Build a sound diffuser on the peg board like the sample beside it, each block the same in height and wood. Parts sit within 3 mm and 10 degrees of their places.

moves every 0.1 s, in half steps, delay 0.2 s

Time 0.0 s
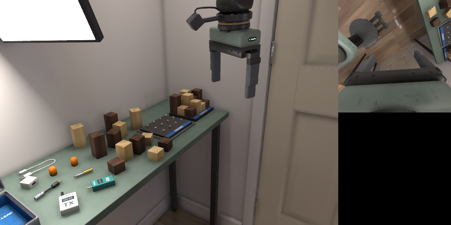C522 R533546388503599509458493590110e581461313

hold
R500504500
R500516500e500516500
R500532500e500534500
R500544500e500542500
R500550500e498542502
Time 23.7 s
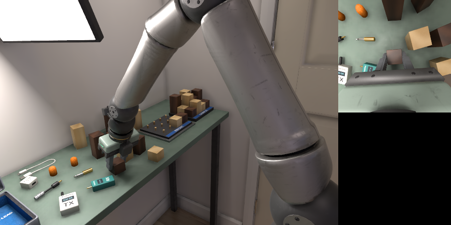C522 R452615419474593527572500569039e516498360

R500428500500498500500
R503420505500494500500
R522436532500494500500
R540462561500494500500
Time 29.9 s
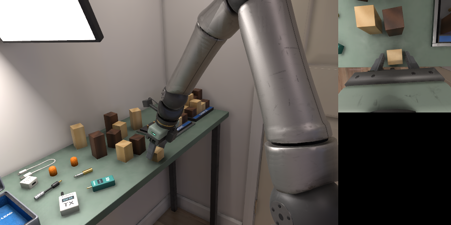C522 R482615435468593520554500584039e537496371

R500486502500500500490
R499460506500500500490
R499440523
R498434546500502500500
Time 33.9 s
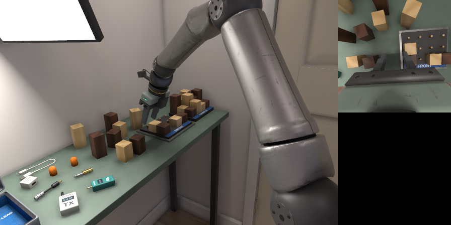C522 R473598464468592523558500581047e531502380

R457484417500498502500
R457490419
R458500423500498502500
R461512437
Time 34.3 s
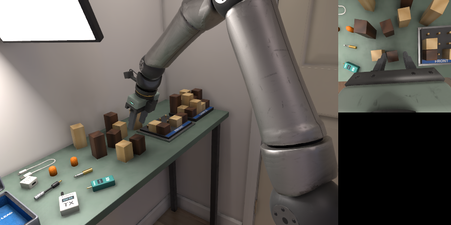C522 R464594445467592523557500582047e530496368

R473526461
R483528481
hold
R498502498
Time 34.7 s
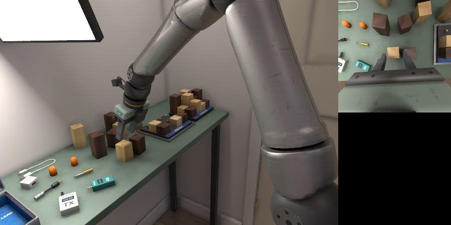C522 R458599435467591523557500582047e528496365

hold
hold
R497524503
R493546506
R491548506
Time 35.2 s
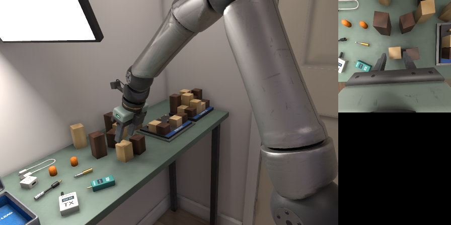C522 R457599435467591523557500582047e527496366

R493534506
R497518503
R498506500
R500500500
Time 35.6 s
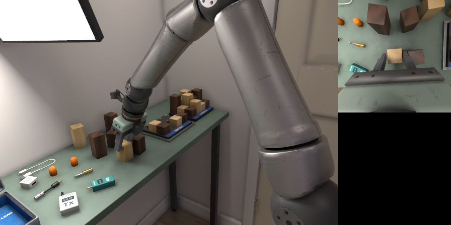C522 R456609436467591523557500582047e524499371

hold
hold
hold
R500500500500500500460
R500500500500500500460
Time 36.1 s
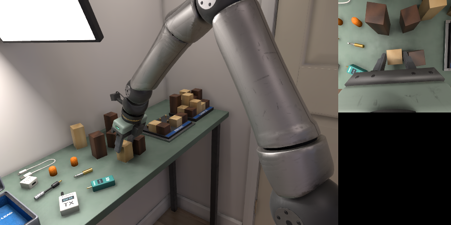C522 R456609436467591523557500582047e524499371

R500500500500500500461
hold
R500486500
R500460500
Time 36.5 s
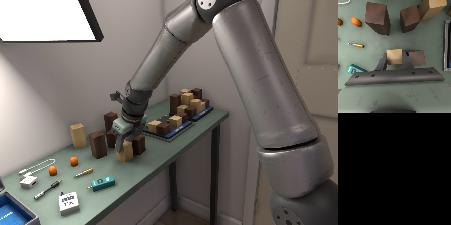C522 R456609436467591523557500582039e524499371

R500434500
R502418502
R517424521
R540448550500502500500
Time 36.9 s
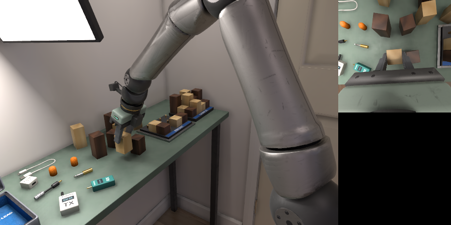C522 R456596437467591523557500582039e527496365

R557474571
R564490576
R565502580
R565508580500502500500
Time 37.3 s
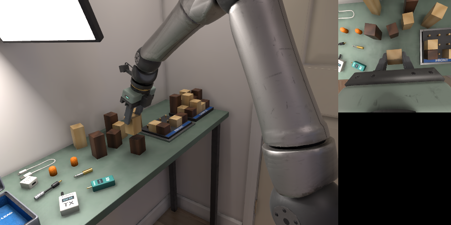C522 R467588450467591523557500582039e532496369

R565508580
R565508578502502500500
R564512576
R561512572500502500500
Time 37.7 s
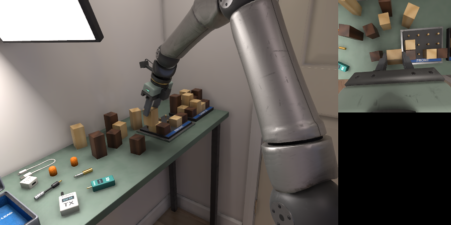C522 R481590468467591524558500581039e536500379

R553514564
R542516550
R526512533
R512504516
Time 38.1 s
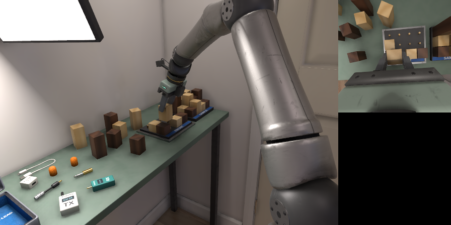C522 R493593483467592524559500581039e539506389

hold
R500500498
hold
R500502498
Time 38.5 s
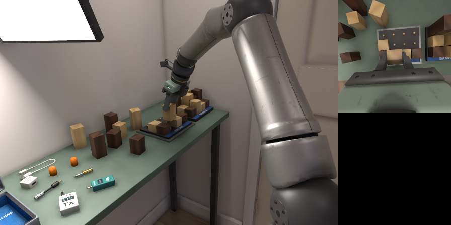C522 R495594485467591524559500581039e540507390

R500508500
R498520500
R498536500
R500544498
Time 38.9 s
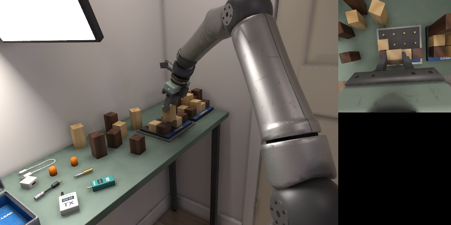C522 R494596484467591524559500581039e539508391

R502544500
R500532500
R500516500
hold
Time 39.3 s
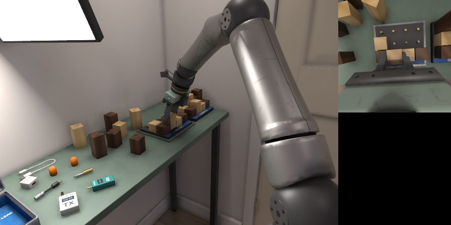C522 R494605484468591524559500581039e539511394

hold
R500502500500500500521
hold
hold
hold
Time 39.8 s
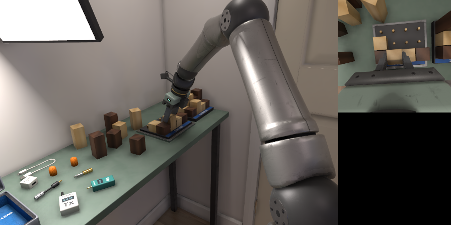C522 R494606484467591524559500581058e539511394

R502488498
R507466494
R508444490
R504432483500498500500
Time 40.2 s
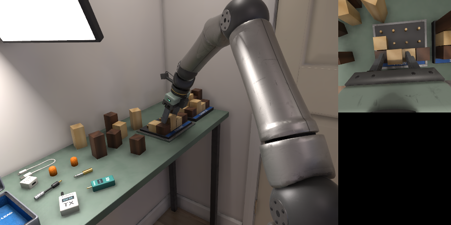C522 R495604484467591524559500581060e540509392

R488444464500494500500
R465472442500494500500
R448496432500494500500
R441510429500492500500
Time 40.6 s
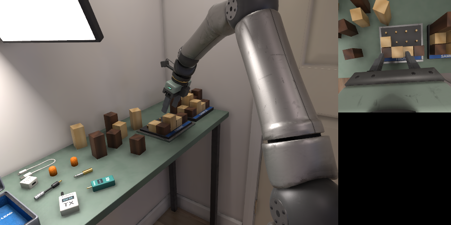C522 R494591478467591524557500582060e540502383

R441514429498492500500
R441516429498494500500
R444518433500494500500
R447518436500492500500
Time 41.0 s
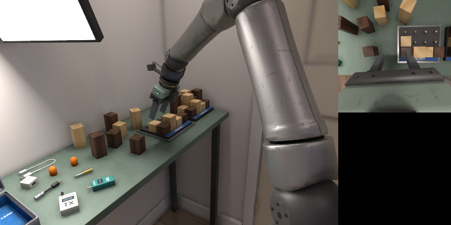C522 R481593462465591521552500585060e537499376

R453520445
R462520457500496500500
R475514473
R489506488
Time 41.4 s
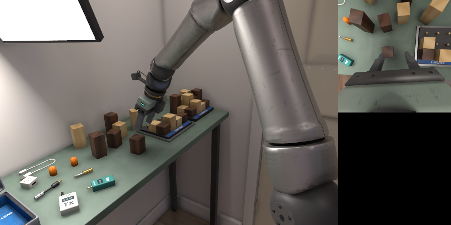C522 R470598448464591520549500587060e533497372

hold
hold
R497524505
R493546506
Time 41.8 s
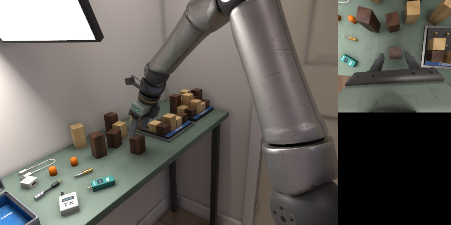C522 R467599446464591520548500588060e533497372

R491548506
R493536506
R497520503
hold
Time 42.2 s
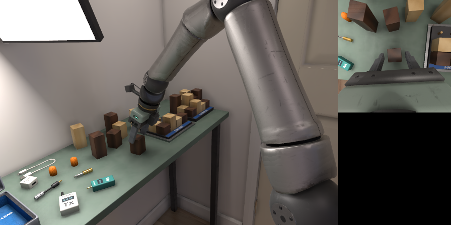C522 R466607447464591519548500588060e530501377

hold
hold
R500500500500500500460
R500500500500500500460
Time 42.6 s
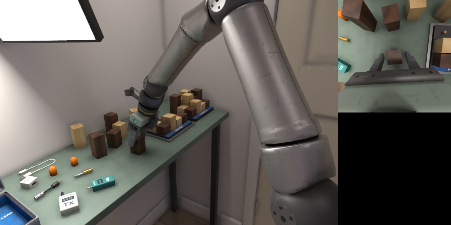C522 R466609447464591520548500588060e530501378

R500500500500500500460
R500500500500500500490
R500496502500500500490
R504476507500500500490
R510452516
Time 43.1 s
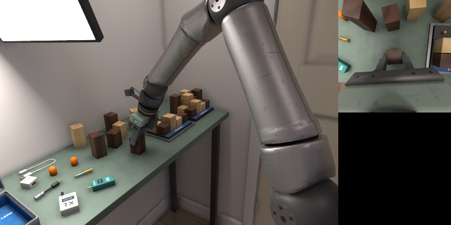C522 R466609447464591520548500588039e530501378

R520438534500504500500
R529440555500506500500
R537448572500506500500
R541458581500506500500
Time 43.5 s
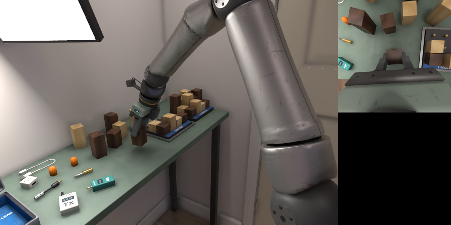C522 R469598453465591520550500587039e533499376

R546468586500506500500
R546474588500506500500
R546478588500508500500
R546482588502508500500
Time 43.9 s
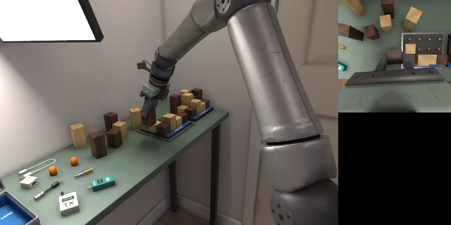C522 R478590471466592521554500584039e535504384

R546486586502506500500
R543492581500506500500
R533504564
R523514546502502502500
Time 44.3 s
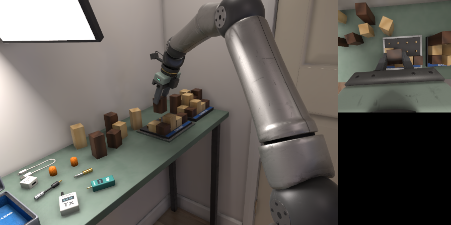C522 R488586491467592523558500582039e536513395

R512510524
R504504507
hold
hold
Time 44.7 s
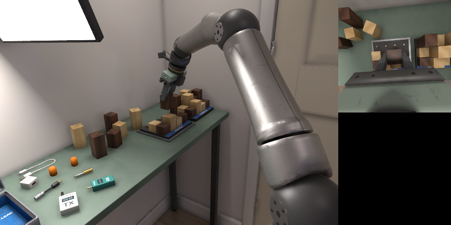C522 R492588499467591524559500581039e537517400

R500506498
R499514496
R500530498
R500544500
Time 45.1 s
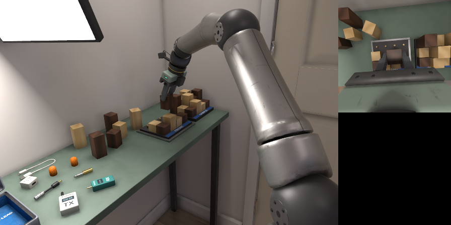C522 R492589499467591524559500581039e537517400

R500552500
R500550500
R500546500
R500540500
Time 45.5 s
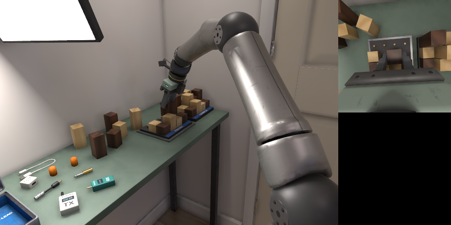C522 R492599499467591524559500581039e537519402

R500524498
hold
hold
R500504500500500500521
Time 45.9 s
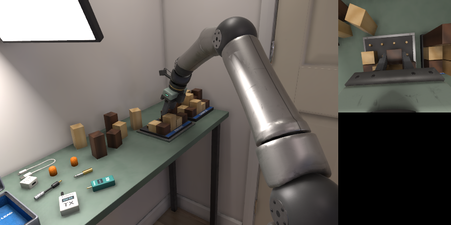C522 R492605499467591525559500581039e537521403

hold
hold
R500498500
R502494500
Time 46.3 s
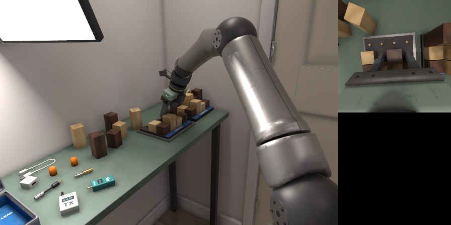C522 R492606499467591524559500581060e537521403

R505474497
R506450492
R497434486500498500500
R481434478500496500500
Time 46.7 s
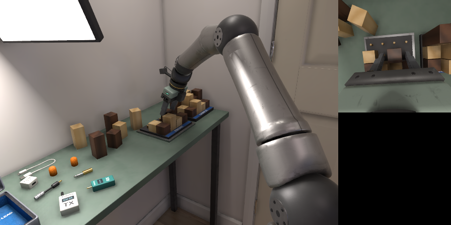C522 R493600498467591525559500581060e538518401

R450458468500494500500
R419484461500494502500
R407502459500494502500
R407506461500494502500
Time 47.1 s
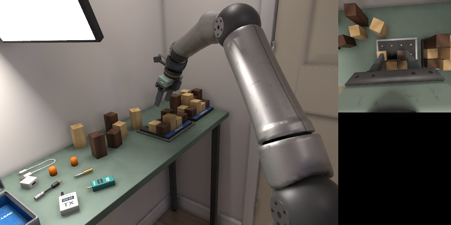C522 R483591491465591524556500583060e534514396

R407512461500494500500
R407516461500494500500
R410518465500494502500
R419522469500494502500
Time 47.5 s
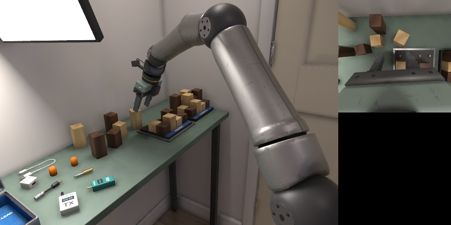C522 R462593482464591522552500585060e525514393

R436526478502496502500
R454528486
R478518493
R493506497
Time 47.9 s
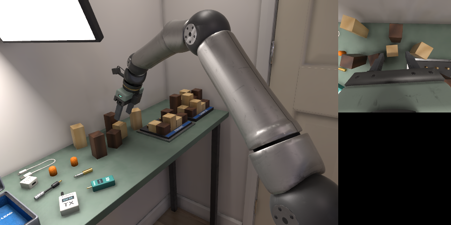C522 R447598477462590522550499587060e518517393

hold
hold
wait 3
R502500502
hold
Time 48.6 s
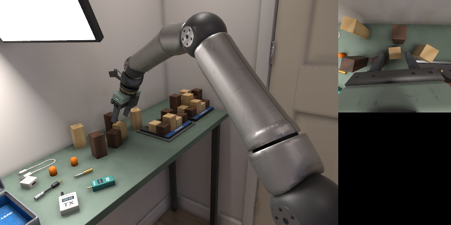C522 R446599476462590522550500587060e518518393

hold
hold
R494522501
R489542505
R489546507
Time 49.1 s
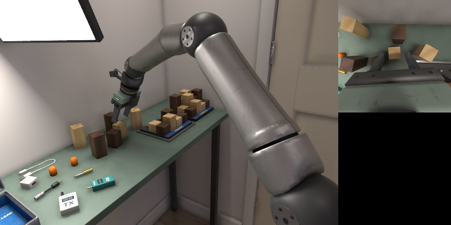C522 R447599477462590522550500587060e518518393

R493534504
R495518503
R498506500
hold
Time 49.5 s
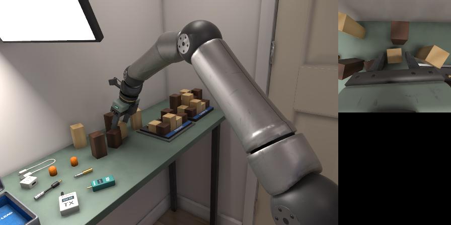C522 R444608478462590522550500587060e515522396

hold
R500500500500500500460
R500500500500500500460
R500500500500500500460
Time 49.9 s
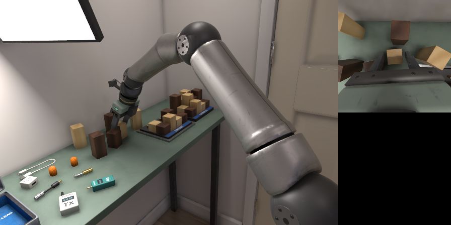C522 R444609478462590522550500587060e515522396

R500500500500500500490
R502496502500500500490
R511480504500500500490
R524460505
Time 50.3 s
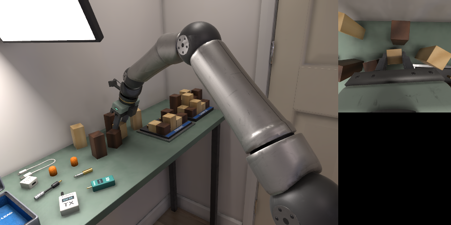C522 R444609478462590522550500587039e515522396

R546452502500502500500
R563452498498504500500
R575454498498506500500
R580456501500508500500
